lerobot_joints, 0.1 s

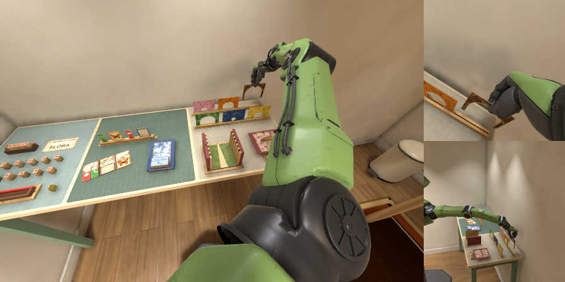R joints -62 117 34 35 145, 501 -740 157, 9 -1 -100, 85 -52 9, 0, tips 16 40 124, 24 53 125, 7 53 125, -10 42 56. Torso joints 616. Base. Head -43 49. Camera 107 -54 568, 48 -45 -76, -68 -73 0
{"j1.pos": -62.1, "j2.pos": 117.4, "j3.pos": 33.9, "j4.pos": 34.6, "j5.pos": 144.8, "grip.pos": 0, "thumb_x.pos": 15.7, "thumb_y.pos": 40.0, "thumb_z.pos": 123.5, "index_x.pos": 24.1, "index_y.pos": 52.6, "index_z.pos": 124.6, "middle_x.pos": 7.1, "middle_y.pos": 52.7, "middle_z.pos": 124.7, "ring_x.pos": -10.3, "ring_y.pos": 42.4, "ring_z.pos": 56.1, "t1.pos": 615.8, "forward.pos": 0.0, "left.pos": 0.0, "turn_left.pos": 0.0, "pan.pos": -43.2, "tilt.pos": 49.1}

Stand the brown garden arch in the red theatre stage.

{"j1.pos": -62.0, "j2.pos": 117.1, "j3.pos": 34.9, "j4.pos": 33.3, "j5.pos": 144.6, "grip.pos": 0, "thumb_x.pos": 17.3, "thumb_y.pos": 54.0, "thumb_z.pos": 118.2, "index_x.pos": 22.0, "index_y.pos": 45.9, "index_z.pos": 122.3, "middle_x.pos": 6.1, "middle_y.pos": 45.7, "middle_z.pos": 121.3, "ring_x.pos": -10.3, "ring_y.pos": 42.4, "ring_z.pos": 56.0, "t1.pos": 643.9, "forward.pos": 0.0, "left.pos": 0.0, "turn_left.pos": 0.0, "pan.pos": -43.2, "tilt.pos": 49.1}
